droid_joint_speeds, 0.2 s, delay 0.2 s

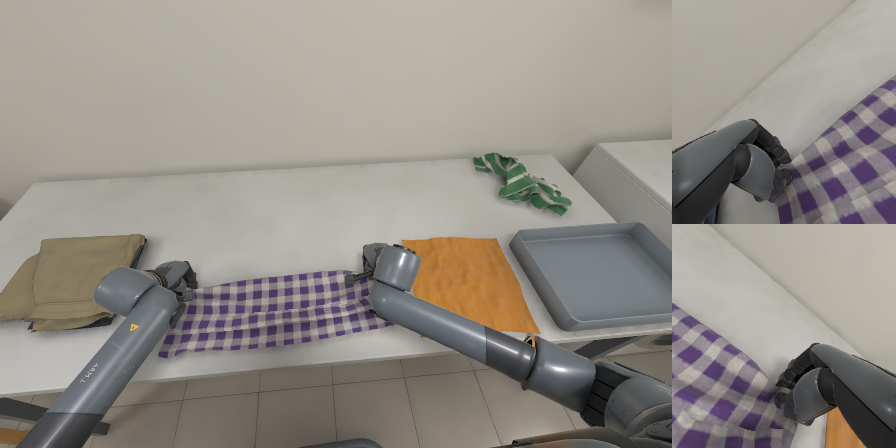R joints 13 40 -50 109 2 -66 64, 515 -146 835, -1 0 -100, 100 -4 -1, 0, tips 17 43 121, 25 59 124, 6 59 124, -13 54 121. L joints -5 38 -19 108 15 -57 31, 518 309 835, -1 2 -100, -100 -1 1, 0, tips 17 -43 121, 24 -58 124, 6 -56 124, -13 -52 121. Torso joints 735. Base. Head -7 49. Camera 128 -9 1487, 66 -8 -75, -12 -99 0

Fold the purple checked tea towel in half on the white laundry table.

[-0.06, 0.09, 0.07, 0.31, -0.04, -0.18, -0.01, 1.00, 0.000, 0.000, 0.000, 0.000, 0.000, 0.000, 0.000, 0.000, 0.000, 0.000, 0.000, 0.000, -0.11, 0.10, 0.13, 0.30, 0.07, -0.10, -0.01, 1.00, 0.000, 0.000, 0.000, 0.000, 0.000, 0.000, 0.000, 0.000, 0.000, 0.000, 0.000, 0.000, 0.000, 0.000, 0.000, 0.00, 0.00, 0.00]
